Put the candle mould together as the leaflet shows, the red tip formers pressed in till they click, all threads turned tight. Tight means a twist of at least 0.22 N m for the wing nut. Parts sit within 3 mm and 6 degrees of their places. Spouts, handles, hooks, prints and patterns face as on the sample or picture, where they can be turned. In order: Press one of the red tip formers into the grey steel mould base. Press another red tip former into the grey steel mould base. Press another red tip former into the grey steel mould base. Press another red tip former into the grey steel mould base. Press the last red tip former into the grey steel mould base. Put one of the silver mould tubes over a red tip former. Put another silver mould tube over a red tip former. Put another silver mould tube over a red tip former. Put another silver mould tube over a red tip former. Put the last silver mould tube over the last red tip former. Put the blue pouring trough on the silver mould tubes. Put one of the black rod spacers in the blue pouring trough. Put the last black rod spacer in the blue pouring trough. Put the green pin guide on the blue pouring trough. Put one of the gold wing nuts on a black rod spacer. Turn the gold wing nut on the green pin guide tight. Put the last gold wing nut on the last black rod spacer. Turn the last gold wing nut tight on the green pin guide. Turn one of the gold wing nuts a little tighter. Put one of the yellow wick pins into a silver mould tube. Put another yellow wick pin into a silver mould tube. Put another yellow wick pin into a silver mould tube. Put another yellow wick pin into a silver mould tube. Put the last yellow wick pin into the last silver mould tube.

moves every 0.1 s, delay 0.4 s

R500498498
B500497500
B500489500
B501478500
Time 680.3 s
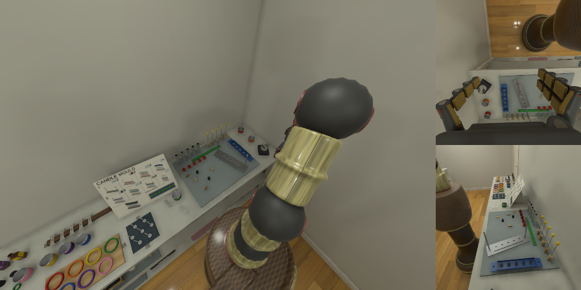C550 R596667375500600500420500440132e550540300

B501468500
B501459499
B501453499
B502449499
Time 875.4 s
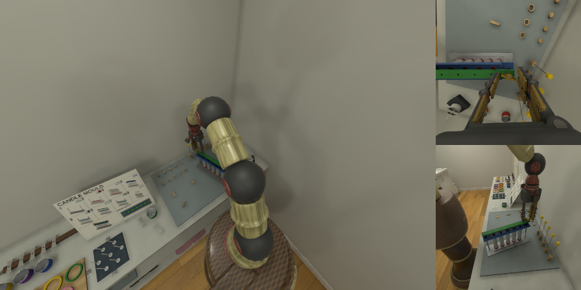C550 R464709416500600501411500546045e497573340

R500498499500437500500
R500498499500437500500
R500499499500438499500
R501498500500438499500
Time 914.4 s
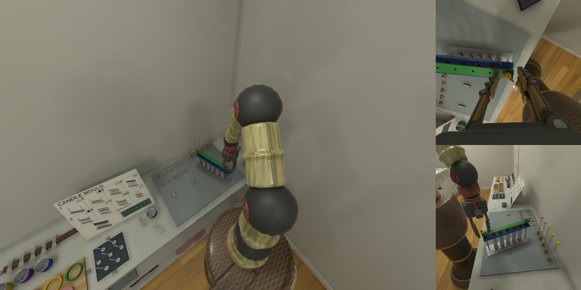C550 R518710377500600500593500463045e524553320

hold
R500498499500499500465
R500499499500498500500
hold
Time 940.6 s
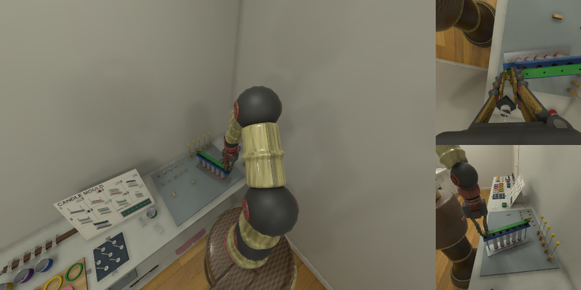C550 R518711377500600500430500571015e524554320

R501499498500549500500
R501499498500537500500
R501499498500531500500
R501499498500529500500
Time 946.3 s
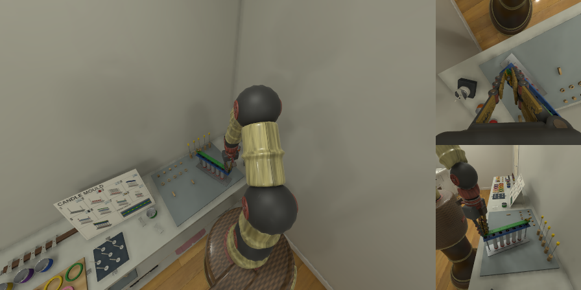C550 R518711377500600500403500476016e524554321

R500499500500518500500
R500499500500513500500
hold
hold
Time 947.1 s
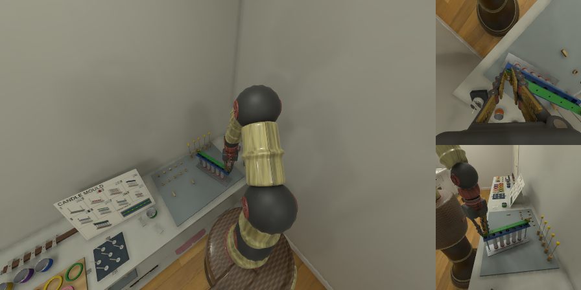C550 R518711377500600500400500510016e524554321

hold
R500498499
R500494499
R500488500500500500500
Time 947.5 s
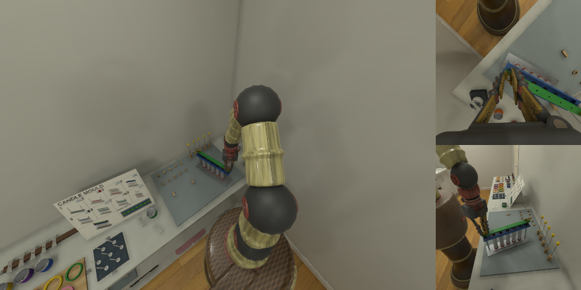C550 R518711377500600500400500508016e524554321

R499478499
R499473499500498500500
R494473502500490500500
R489478506500479500500
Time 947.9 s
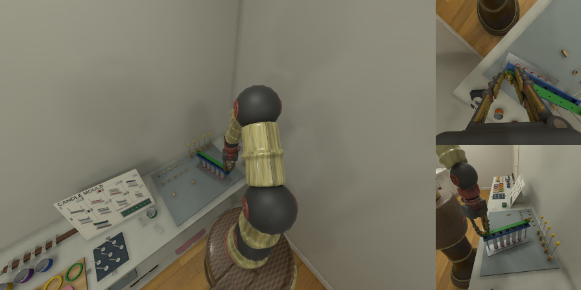C550 R518711377500600500400500509037e524553320

R482485513500468500500
R477491516500459499500
R474494518500454500500
R474496518500453500500
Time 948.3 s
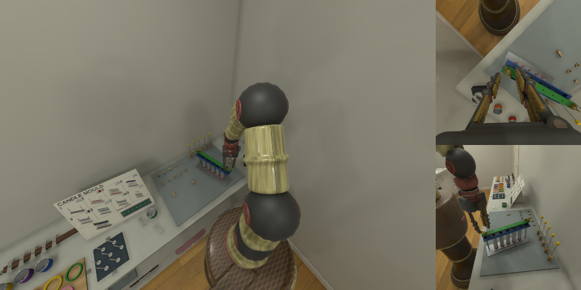C550 R517701377500600501400500503037e524549314

R475497518500452500500
R475498517500452500500
R474498518500452501500
R474498518500452501500
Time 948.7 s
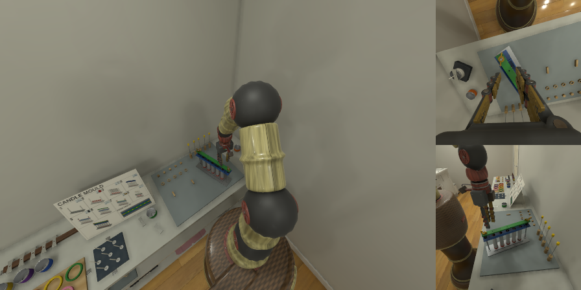C550 R508697384500600500413501451037e520549316

R474499518500452501500
R474499518501452500500
R474498518501452500500
R474498517500452501500
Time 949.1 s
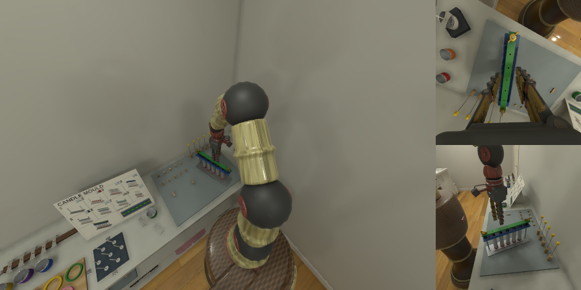C550 R498697392501600500464500407037e516552321

R475498517500452501500
R475498518500452501500
R474498519501452501500
R474499518501452500500
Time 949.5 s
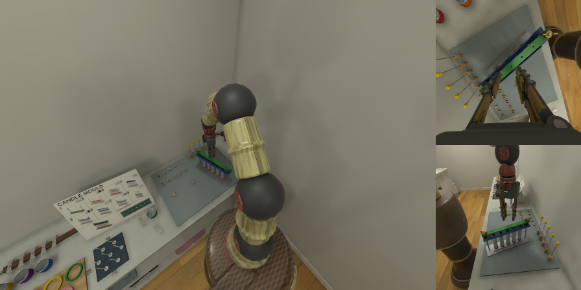C550 R487697400501600500532500405037e510556326

R475501517501454500500
R477502516500457501500
R481506513500464501500
R486508509500472501500
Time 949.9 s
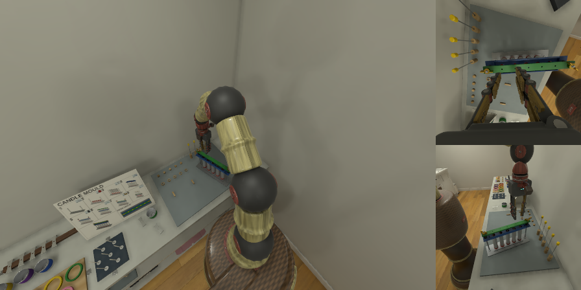C550 R476696407500600500585500447037e505560332

R492508505501483500500
R497507502501491500500
R499504500
hold
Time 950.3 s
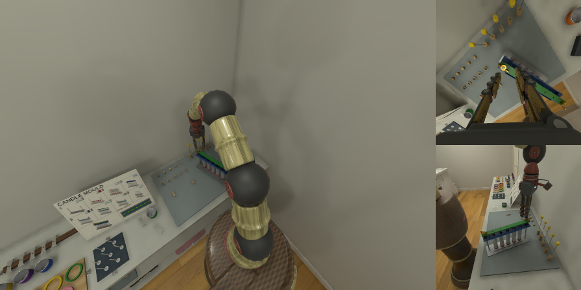C550 R467698414500600500600500505037e500566337

hold
hold
hold
hold
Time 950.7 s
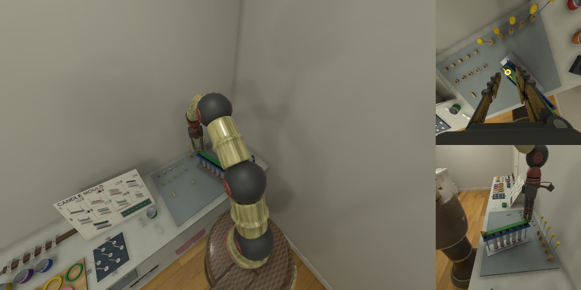C550 R464702416501600500598499522037e498569339

hold
hold
hold
hold
R501497498
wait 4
R501502499500498500500
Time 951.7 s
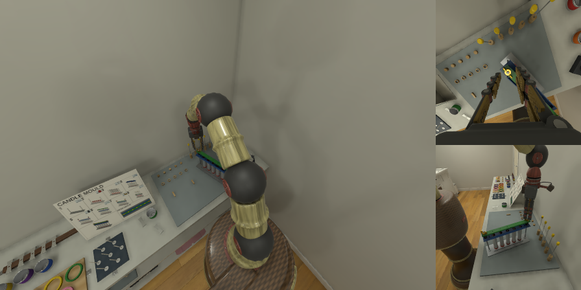C550 R464702416500600500598499522037e498569339

R500506499500497500500
R500511498500496500500
R500513498
R500513498
R500509499
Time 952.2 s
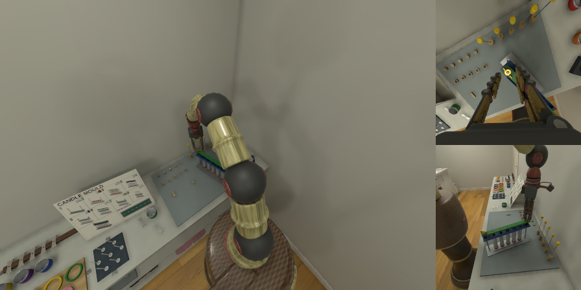C550 R464703416501600500597499523037e498569339

R501504499500499501500
hold
R501498498500500500500
hold
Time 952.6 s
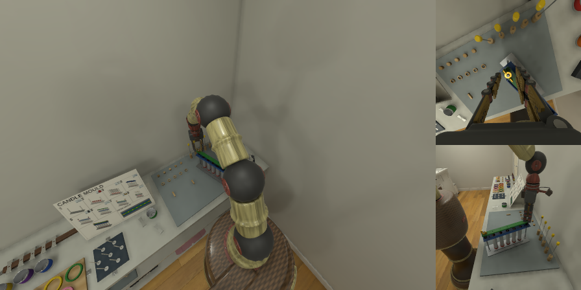C550 R464708416501600500597499526037e497572341

R500498499
hold
hold
R500499499500500500472
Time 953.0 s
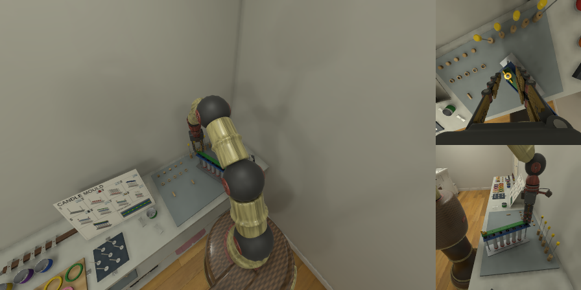C550 R464709416500600500596500527037e497573341

hold
R501499498
R501499498
hold
R500498499501501500500
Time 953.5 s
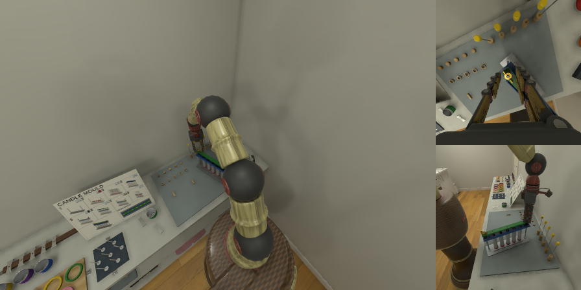C550 R464709416500600500596500527037e497573341

R499498499501508500500
R499498499500518500500
R500498499500536500500
R502498499500553500500
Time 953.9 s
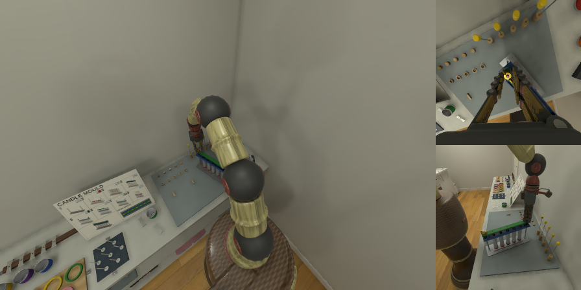C550 R464709416500600500596500527021e497573341

R502498499500561500500
R502498499500563500493
R502498499501563500500
R502498499501564500500
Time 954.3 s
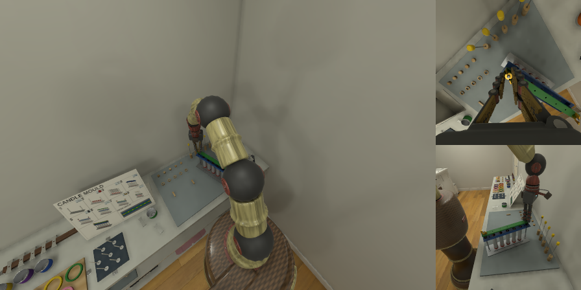C550 R464709416500600500600500491016e497573341

R501498498500564500500
R501498498500564500500
R501498498500564500500
R501498498500562500500
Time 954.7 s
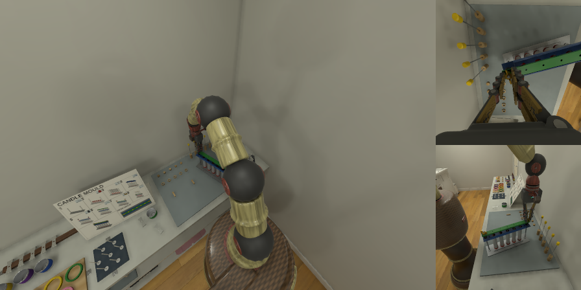C550 R464709416500600500556500417016e497573341

R501498498500548500500
R501498499500533500500
R501498499500528500500
R501498499500529500500
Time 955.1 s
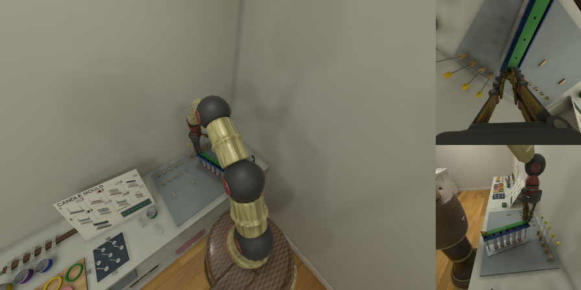C550 R464709416500600501472501404016e497573341

R501498499500526500500
R501498499500521500500
R501498499500513500500
hold
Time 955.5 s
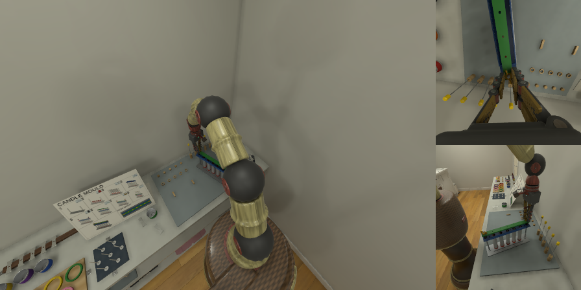C550 R464709416500600501431501428016e497573341

hold
R501498499500502500512
R501498499500501500500
R501498499500501500500
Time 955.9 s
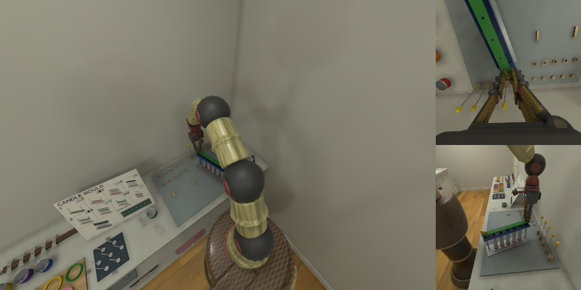C550 R464709416500600501417500444017e497573341

hold
hold
hold
R500495499
R500490499
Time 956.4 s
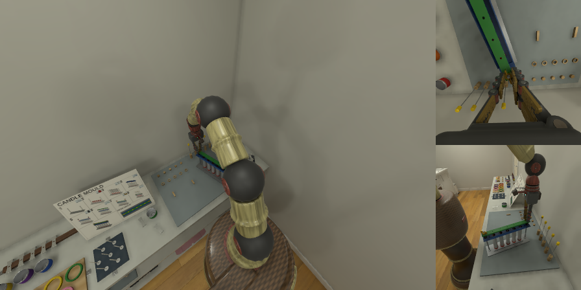C550 R464709416500600500418500443018e497573341

R500482499
R500477499
R498477505
R494482513500499500500
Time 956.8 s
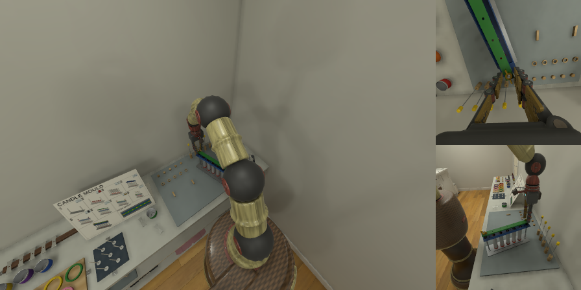C550 R464709416500600500417500445029e497573341

R489490525
R484498534500498500500
R482505539
R482508539500498500500
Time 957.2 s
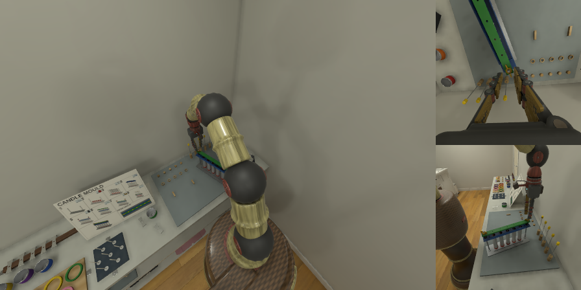C550 R463700418500600501417500445029e498569339

R486510532
R490511522
R495510511
R498507504
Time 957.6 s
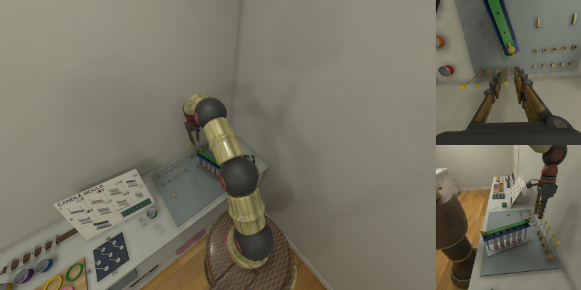C550 R457701432500600500418500443029e495577346

hold
R500500498
hold
hold
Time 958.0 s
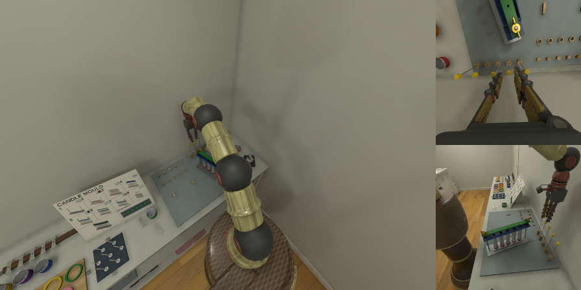C550 R453706440501600500419500442029e492589353

hold
hold
hold
hold
hold
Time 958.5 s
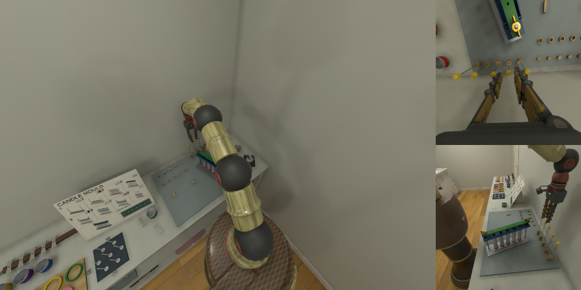C550 R453706441500600500419500442029e491590354

R500501499500500500495
R500505499
R500509499
R500511499
R501509499
R501506499
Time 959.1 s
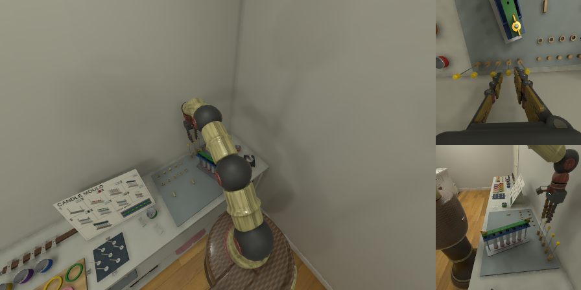C550 R453707441500600500419500442029e491590354

hold
R500499498
R500498498
hold
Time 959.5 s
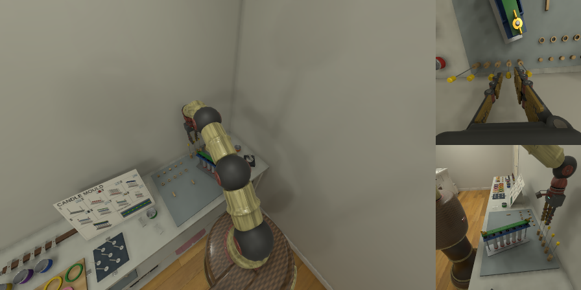C550 R453712441500600500419500442027e491593355

hold
hold
R500499499500500500485
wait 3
R501498498
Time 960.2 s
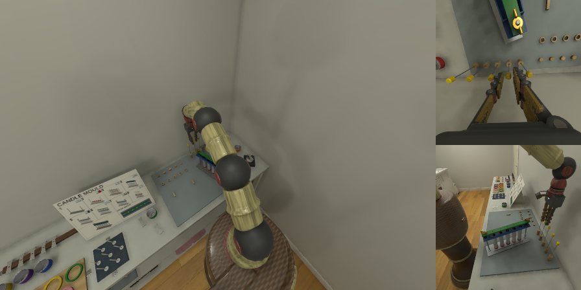C550 R453713441500600500419500442024e491593355

hold
hold
hold
R500498499500500500497
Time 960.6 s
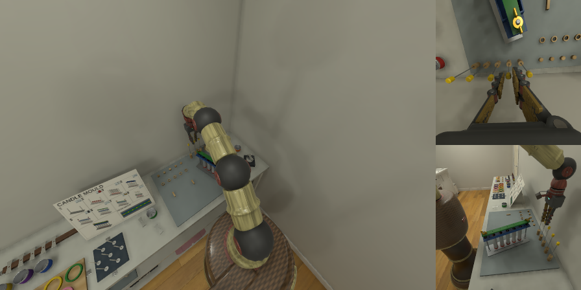C550 R453713441500600500419500442017e491593355

R500498499500500500497
R500494498501500500497
R500489498501500500497
R500480498500500500505
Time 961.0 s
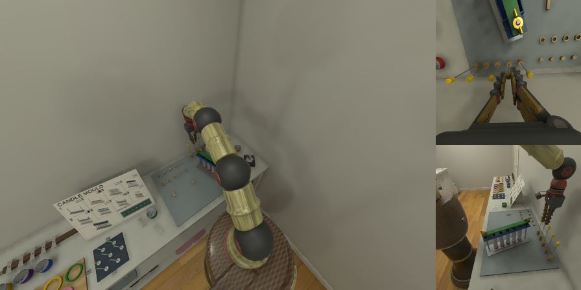C550 R453713441500600500419500442012e491593355

R501475498
R501472499
R501472498
R500470498
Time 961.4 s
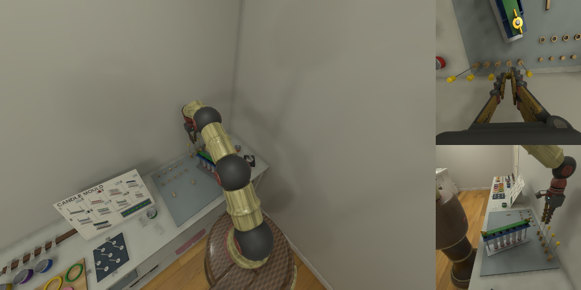C550 R453711441500600501419501442012e491592354

R501465497500499500500
R504458493
R507450488500498500500
R512448480500497500500
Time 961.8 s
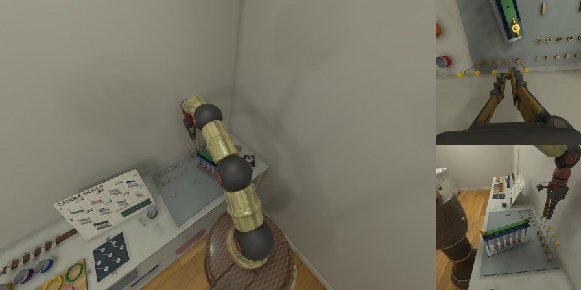C550 R453701441500600500419500442012e492587353

R516452473500496500500
R520458467499496500500
R523463464499495500500
R525468461499495499500
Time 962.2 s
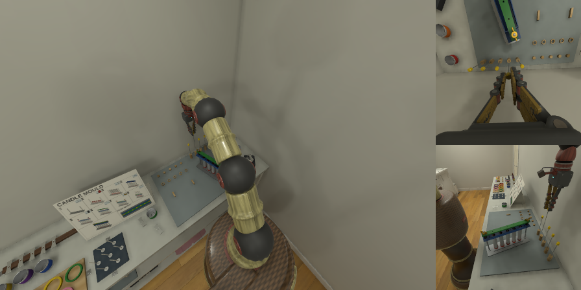C550 R454685438500600501420500441011e495577347

R525471461499494499500
R523478464499495499500
R520489469499495500500
R514504477
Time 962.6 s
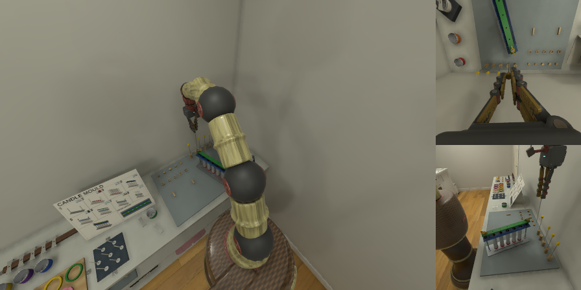C550 R462667427499600501423500436011e501561335

R509514485499498499500
R505517492499499499500
R503513496
R502505498
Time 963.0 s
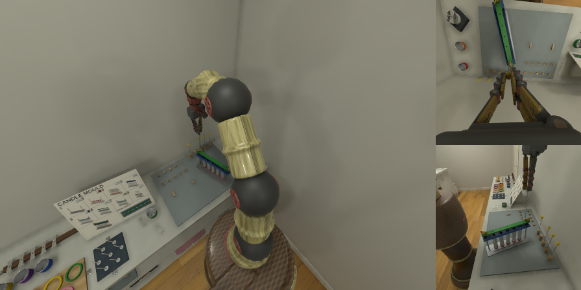C550 R471659413500600501428501430011e508550322

hold
R501497498
hold
hold
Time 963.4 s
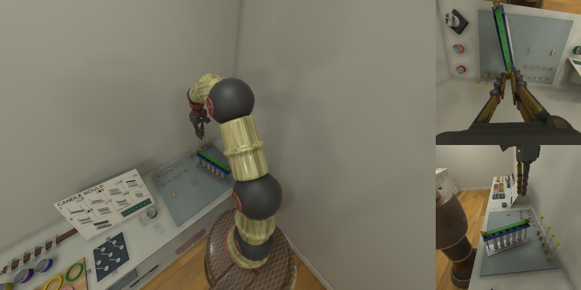C550 R473665409500600500430500429011e508550321

hold
hold
hold
hold
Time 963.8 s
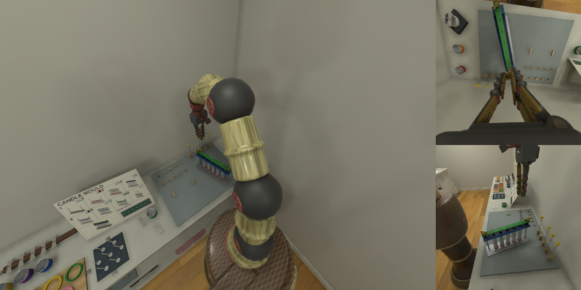C550 R473665409500600500430500429011e508550321

hold
R502500499
R502503500
R503505500
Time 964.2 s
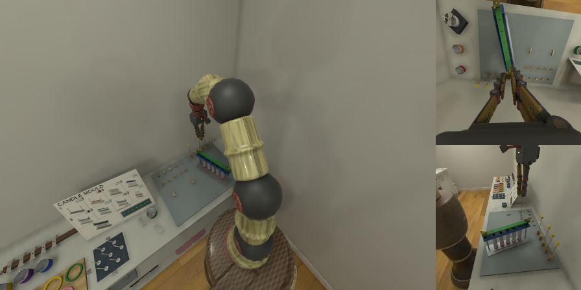C550 R473666409500600500430500429011e508550320

R503504500
R502503499
R501505499
R501506499
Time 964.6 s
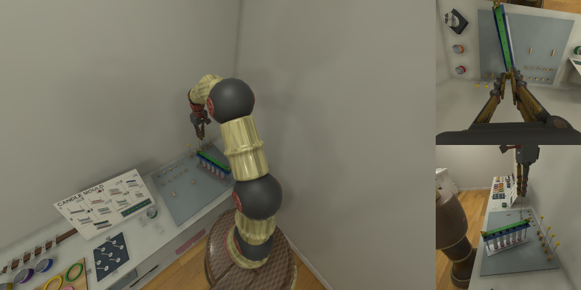C550 R474666409500600500430500429011e508550321

R501508499
hold
hold
hold
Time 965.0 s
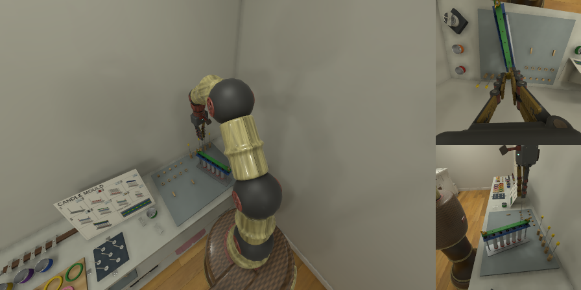C550 R474667410500600500430500429011e508550322

R501504497
R501500497
R501497497
R501494498
R502493498
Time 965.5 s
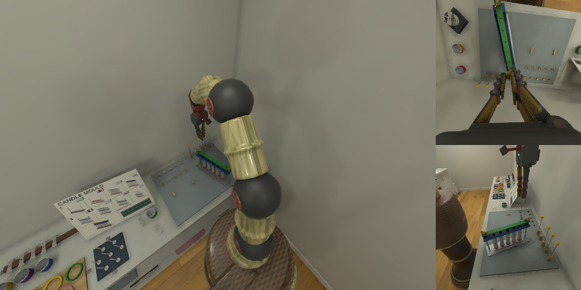C550 R474667411500600501430500429011e508551323

hold
hold
hold
hold
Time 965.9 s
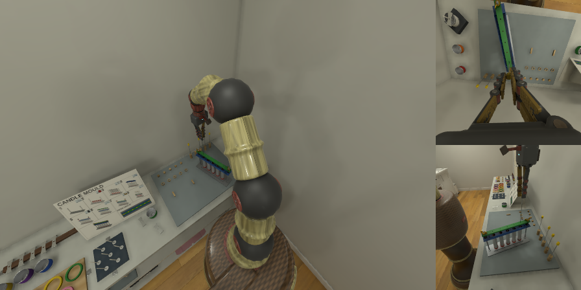C550 R474667409500600500430500429011e509550321

hold
hold
R500498498
hold
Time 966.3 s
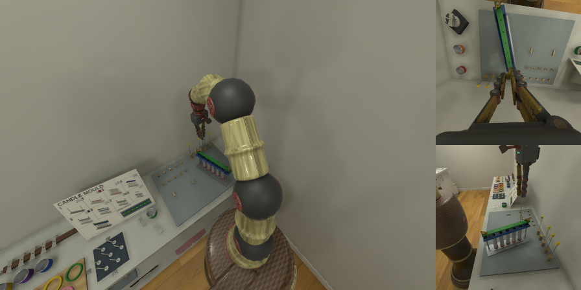C550 R474666409500600500430500429011e509550321

hold
hold
R501501500
R501504501
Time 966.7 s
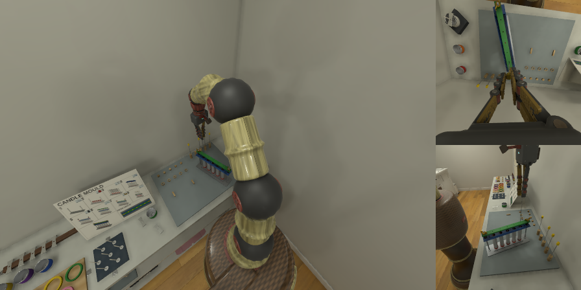C550 R474666409500600500430500429011e509550321

R501506501
R500505500
R500504499
R500503498
hold
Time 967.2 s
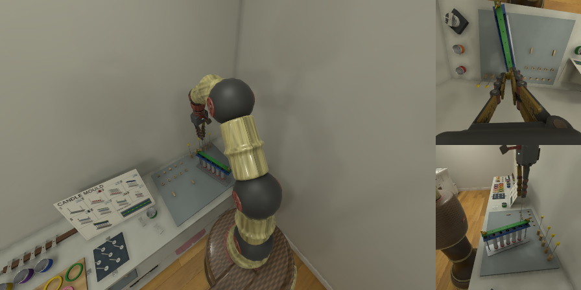C550 R474667410500600500430500429011e508550322

hold
hold
R501503499
R501508498
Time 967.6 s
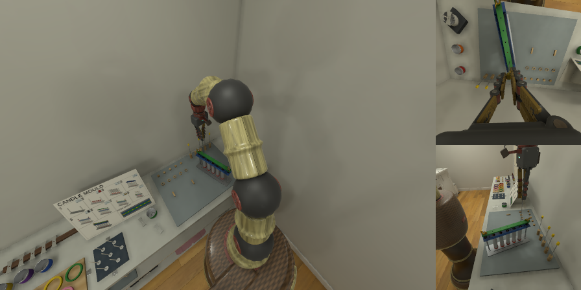C550 R474669410500600500430500429011e508551322

R500518498
R500527498
R500537498
R500541498
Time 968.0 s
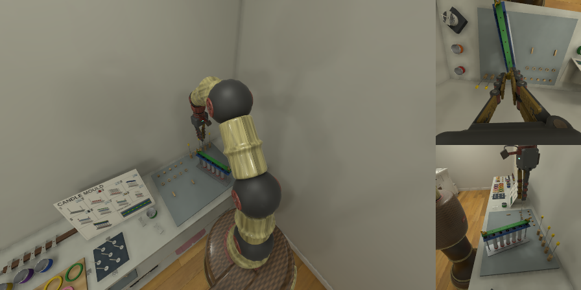C550 R474671410500600500430500429011e508551323

R500543498
R500541498
R500535498
R500526498
